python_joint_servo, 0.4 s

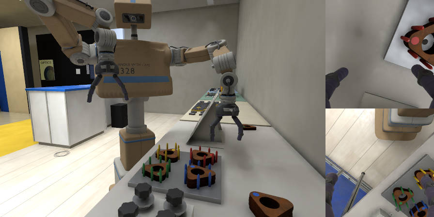R joints 127 27 -107 134 -67 24 107, 276 -187 268, 0 0 -100, 0 100 0, 126, tips 0 -74 146, 0 74 147. L joints 94 16 -119 61 -67 16 -151, 486 249 102, 0 0 -100, -31 -95 0, 99, tips 0 58 146, 0 -58 147. Torso joints 616. Base. Camera 1055 -286 352, -90 40 -17, 40 92 0
right.servo_j([2.225, 0.463, -1.867, 2.337, -1.171, 0.419, 1.872])
right.gripper.move(0.126)
right.move_thumb(0.000, -0.074, 0.146)
right.move_index(0.000, 0.074, 0.147)
left.servo_j([1.639, 0.277, -2.075, 1.062, -1.168, 0.282, -2.635])
left.gripper.move(0.099)
left.move_thumb(0.000, 0.058, 0.146)
left.move_index(0.000, -0.058, 0.147)
torso.move(0.616)
base.move(0.000, 0.000, 0.000)

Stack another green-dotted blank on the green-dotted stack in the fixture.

left.servo_j([1.625, 0.428, -2.098, 0.928, -1.183, 0.333, -2.580])
left.gripper.move(0.100)
